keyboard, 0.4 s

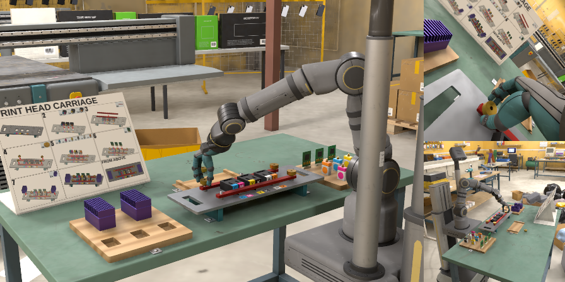R -25 491 1406, 0 100 0, -57 0 82, 28, tips 13 19 105, 20 59 105, 5 60 105. Base. Camera 1390, 0 26 97, 100 1 0

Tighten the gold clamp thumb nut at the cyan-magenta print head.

> a18 s13 x1
